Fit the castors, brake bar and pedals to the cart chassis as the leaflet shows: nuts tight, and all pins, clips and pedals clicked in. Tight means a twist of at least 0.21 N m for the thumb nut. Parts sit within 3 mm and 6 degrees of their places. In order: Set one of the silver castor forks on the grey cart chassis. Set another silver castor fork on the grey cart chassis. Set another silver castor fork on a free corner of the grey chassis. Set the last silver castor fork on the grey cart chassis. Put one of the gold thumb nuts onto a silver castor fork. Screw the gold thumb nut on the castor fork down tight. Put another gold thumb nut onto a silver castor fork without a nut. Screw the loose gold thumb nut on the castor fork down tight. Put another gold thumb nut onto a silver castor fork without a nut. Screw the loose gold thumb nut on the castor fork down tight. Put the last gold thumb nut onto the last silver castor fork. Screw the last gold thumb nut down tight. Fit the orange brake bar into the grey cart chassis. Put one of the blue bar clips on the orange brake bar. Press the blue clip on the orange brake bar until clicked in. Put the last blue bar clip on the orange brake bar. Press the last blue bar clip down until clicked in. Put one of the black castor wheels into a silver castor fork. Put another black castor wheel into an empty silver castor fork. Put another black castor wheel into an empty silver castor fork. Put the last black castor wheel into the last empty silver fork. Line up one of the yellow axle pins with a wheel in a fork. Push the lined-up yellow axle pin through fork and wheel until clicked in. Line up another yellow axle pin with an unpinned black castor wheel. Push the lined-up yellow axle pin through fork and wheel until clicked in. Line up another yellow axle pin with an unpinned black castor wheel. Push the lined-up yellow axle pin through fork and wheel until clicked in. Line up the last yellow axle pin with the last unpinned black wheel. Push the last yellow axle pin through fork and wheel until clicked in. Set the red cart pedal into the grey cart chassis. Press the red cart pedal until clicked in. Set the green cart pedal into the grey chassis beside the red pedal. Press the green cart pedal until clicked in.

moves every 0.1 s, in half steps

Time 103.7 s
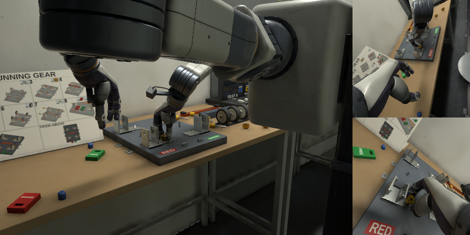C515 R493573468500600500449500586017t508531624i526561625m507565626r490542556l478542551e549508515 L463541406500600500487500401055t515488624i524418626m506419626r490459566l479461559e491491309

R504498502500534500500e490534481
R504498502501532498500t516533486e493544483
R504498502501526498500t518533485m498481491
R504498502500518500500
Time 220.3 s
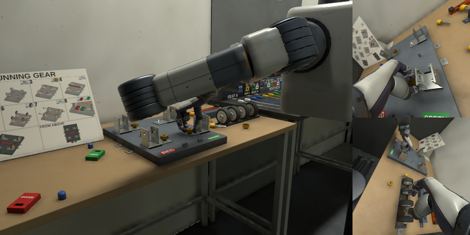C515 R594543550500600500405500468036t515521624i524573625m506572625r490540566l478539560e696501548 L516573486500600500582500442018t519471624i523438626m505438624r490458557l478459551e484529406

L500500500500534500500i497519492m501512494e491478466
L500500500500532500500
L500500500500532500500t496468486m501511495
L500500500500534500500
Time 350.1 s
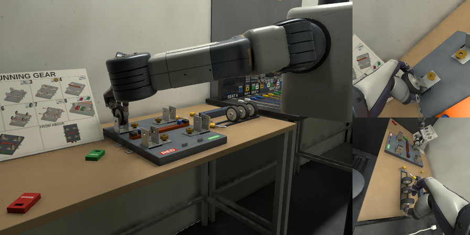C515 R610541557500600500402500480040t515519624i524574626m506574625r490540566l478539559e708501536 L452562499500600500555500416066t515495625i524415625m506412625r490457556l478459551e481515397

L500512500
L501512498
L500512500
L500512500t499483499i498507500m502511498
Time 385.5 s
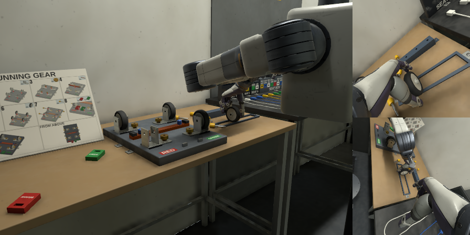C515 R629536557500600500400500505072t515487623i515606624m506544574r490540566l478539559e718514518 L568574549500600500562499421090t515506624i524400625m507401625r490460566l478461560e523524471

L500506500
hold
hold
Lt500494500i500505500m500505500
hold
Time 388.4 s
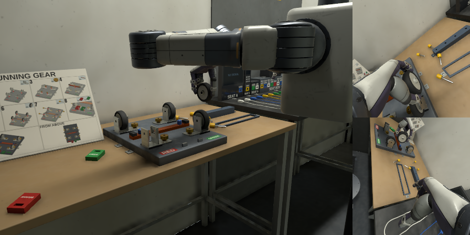C515 R629536557500600500400500505072t515487623i515606624m506544574r490540566l478539559e719514518 L529543509500600500562500421069t515494624i524411625m506411625r490458556l478459551e485501430

L399490392e462514342
L398494394e478510337
L398498394
R500500500 L399502392
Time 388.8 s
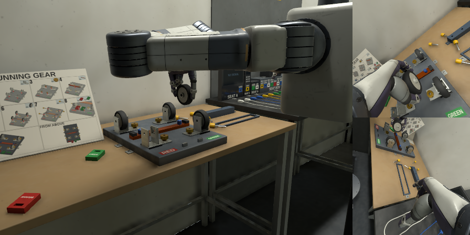C515 R629535557500600500400500505072t515487623i515606624m506544574r490540566l478539559e719514518 L510541488500600500562500421069t515494624i524411625m506411625r490457556l478458551e480503398

L399508392
L401514396
L405520402
L422530418
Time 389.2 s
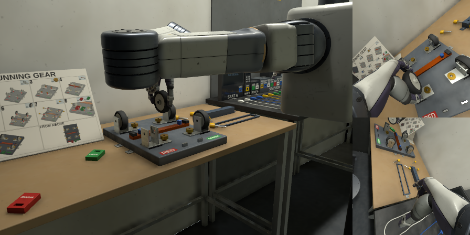C515 R629536557500600500400500505072t515487623i515606624m506544574r490540566l478539559e719514517 L490544468501600500562499421069t515494624i524411625m506411625r490457556l478458551e486505367

L441536437
L467534464501500503500
L485524485
L498516499
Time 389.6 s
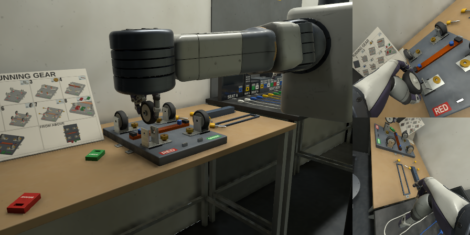C515 R629536557500600500400500505072t515487623i515606624m506544574r490540566l478539559e719514517 L482550459500600500562500421069t515494624i524411625m506411625r490457556l478458551e492505356

L499510502
hold
hold
L500500500
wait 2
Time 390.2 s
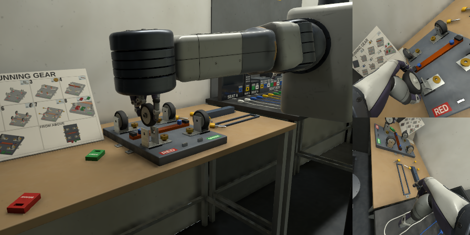C515 R629536557500600500400500505072t515487623i515606624m506544574r490540566l478539559e719514518 L482552459499600500562501421069t515494624i524411625m506411625r490457556l478458551e492505356

L503500499
L503502499499498497500
L503506499
L501508498
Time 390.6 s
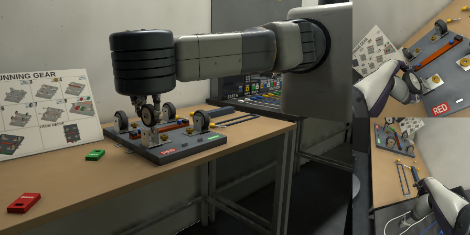C515 R629536557500600500400500505072t515487623i515606624m506544574r490540566l478539559e719514518 L482553459501600500562500422069t515494624i524411625m506411625r490457556l478458551e492505356

L501512498
L500512500
L500512500
L500512500
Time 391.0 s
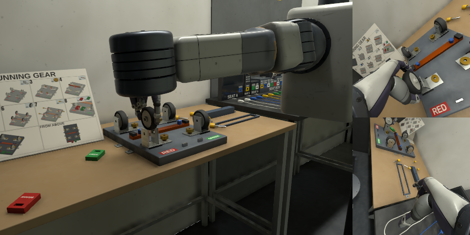C515 R629536557500600500400500505072t515487623i515606624m506544574r490540566l478539559e719514518 L482555459501600500562499422069t515494624i524411625m506411625r490457556l478458551e492506356

L500512500
L500512500
L500512500
L500512500
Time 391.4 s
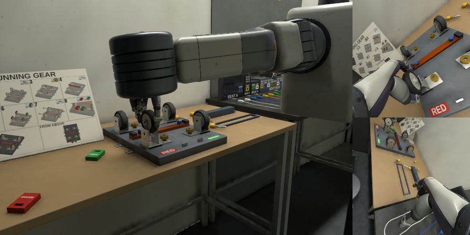C515 R629536557500600500400500505072t515487623i515606624m506544574r490540566l478539559e719514518 L482557459501600500562499422069t515494624i524411625m506411625r490457556l478458551e492507356

L502512501
L502512501
L500512500
L500510500
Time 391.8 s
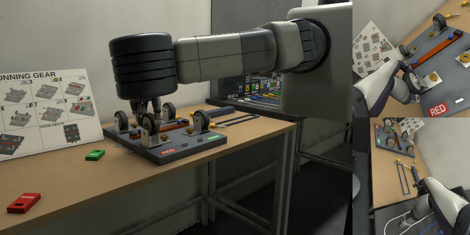C515 R629536557500600500400500505072t515487623i515606624m506544574r490540566l478539559e719514518 L482560459501600500562500422069t515494624i524411625m506411625r490457556l478458551e492507356

L500512500
L500512500
L500512500
L500512500
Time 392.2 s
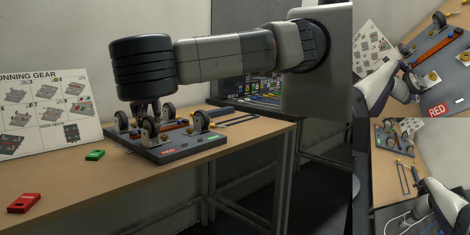C515 R629536557500600500400500505072t515487623i515606624m506544574r490540566l478539559e719514518 L482562459501600500562500422069t515494624i524411625m506411625r490457556l478458551e492508357

L500512500
L500512500
L500512500
L501512498
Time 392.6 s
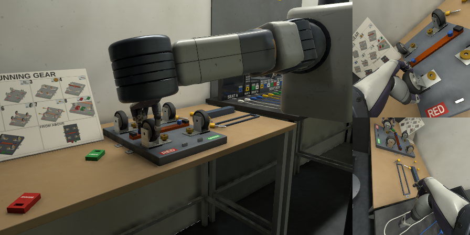C515 R629536557500600500400500505072t515487623i515606624m506544574r490540566l478539559e719514518 L482565459501600500562500422069t515494624i524411625m506411625r490457556l478458551e492509357

L501512498e499496502
L500512500
L500508500
hold
hold
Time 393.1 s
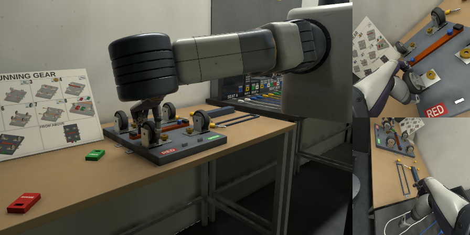C515 R629536557500600500400500505072t515487623i515606624m506544574r490540566l478539559e719514518 L482566459500600500562500422068t515494624i524411625m506411625r490457556l478458551e492508357

hold
Rt500512502i500483502 Lt500491500i500505500m500505500
Lt500499500i500500501m500500501
Rt500515501i500485501 Lt500502500i500498500m500498500
Rt500510500i500489500 Lt500504500i500496500m500496500
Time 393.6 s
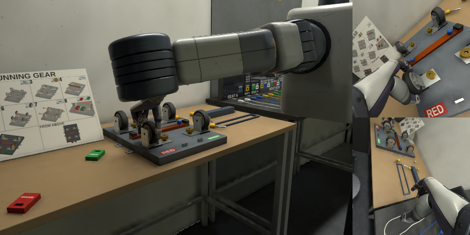C515 R629536557500600500400500505049t515502625i515588626m506544574r490540566l478539559e718514518 L483567459500600500562500422072t515496624i524409626m506409626r490457556l478458551e492508357

R500498500t500509500i500489500 Lt500508500i500493499m500493499r500501502l500501501
Rt500511500i500489500 Li500494500r500504504l501503503
Rt500510500i500489500 Lt500504500i500497500m500497500r500501505l500501504
Rt500509500i500495500 Lr500501503l501501503
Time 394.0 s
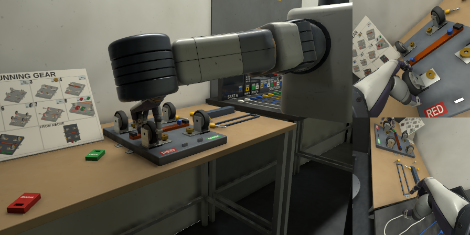C515 R629535557500600500400500505030t515514625i515574626m506544574r490540566l478539559e718514518 L483567459500600500562500422085t515503624i524403625m506403625r490459560l478460554e492508357

Rt500509500i500495500 Lr500499505l501500505
Rt500500499i500496499l501500500
Rt501505499i501490498m500500498r500501499l501500499 Ll500501504
Rt500501500i500498500m500500499r500501500l501500500 Lr500500502l500500502
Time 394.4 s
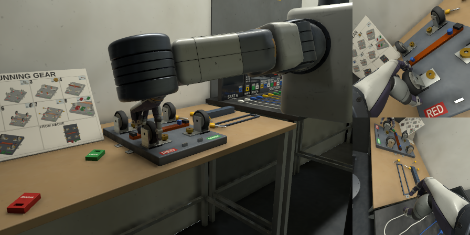C515 R629535557500600500400500505021t515519624i516567625m506544573r490540565l479539559e718514518 L483567459501600500562500422085t515503624i524403625m506403625r490458564l479461559e492508357

Rt500509499i500494499m500500499r500501499l500500499 Lr500501501l500500501
Rt500502500i499505501m500500501r500500501l500500501 Lr500501501
Rt500501500 Lr500501501
hold
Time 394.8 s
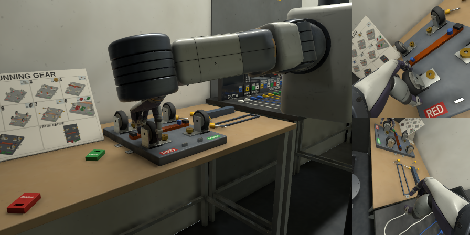C515 R629535557500600500400500505019t515523624i515571625m506543574r490540566l479539559e718514518 L483567459501600500562500422085t515503624i524403625m506403625r490460566l479461559e492508357

R487502502500498500500 L500492500
R469504506500494500500 L502476501
R435512515500486500500 L502452501500502500500
R399524523500476500500 L503430499500506500500
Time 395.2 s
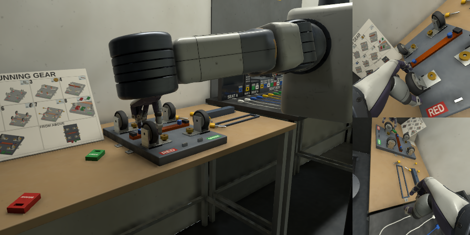C515 R621537559500600500400500499020t515522624i515571626m506543574r490540566l479539560e716511523 L483561459500600500562500421085t515503624i524403625m506403625r490460566l479461559e492507357

R373538530500470500500 L506426492500518500500
R361544531500468500500 L517436482500538500500
R359548531500468500500 L522452471500556500500
R360548530502468501500 L527464467501562498500
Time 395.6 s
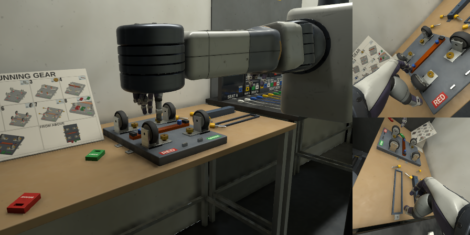C515 R595545565501600499403500478020t515522624i515571626m506544574r490540566l479539560e698502546 L486549455500600499538499408085t515503624i524403625m506403625r490460566l479461559e496504351

R359552531502466501500e361466591 L527472467501564498500
R361552531502468501500 L527478471500564500500
R362552533502468501500 L527480471500564500500
R361554531499468502500 L525484470500560500500
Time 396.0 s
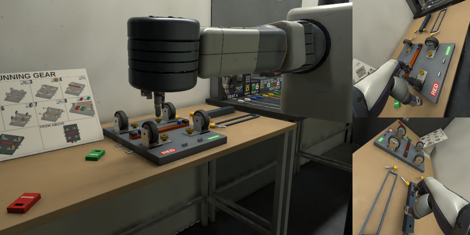C515 R568556571501600500410501457020t515522624i515571626m506544574r490540566l479539560e670497563 L492544449500600500497500400085t515503624i524403625m506403625r490460566l479461559e500502345

R359554531499468502500 L520488475501552498500
R359554531501468503500e330526518 L517494482501538498500
R366552531502470501500e327532501 L509496491501522498500
R376550529502470501500e332536483
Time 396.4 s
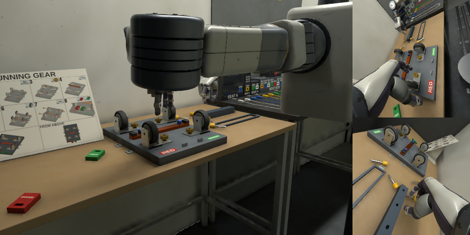C515 R541566577501600499421500439020t515522624i515571626m506544574r490540566l479539560e636502567 L494543446500600500474500403085t515503624i524403625m506403625r490460566l479461559e501502344

R391546526502474501500 L501500498
R412538521502480501500
R436530514502486501500
R467516507502492501500 L500500500
